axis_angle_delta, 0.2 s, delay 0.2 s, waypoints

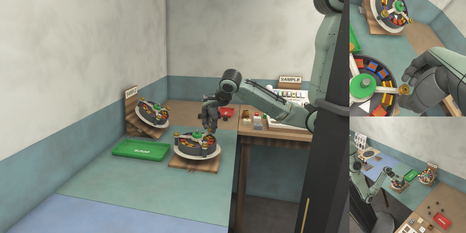R 288 332 122, 3 -4 -100, 98 18 2, 31, tips 19 31 149, 31 80 150, 8 82 150, -14 48 77. Base. Camera -690 608 512, 94 -11 -32, -12 -99 0

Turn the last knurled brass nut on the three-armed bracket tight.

position: 0.0 -0.1 -0.5; rotation: 0.16 0.22 0.96 9.6; gripper: 3.0; thumb: 0.0 0.1 0.0; index: 0.0 0.0 0.0; middle: 0.0 -0.1 0.0; ring: 0.0 0.0 0.2
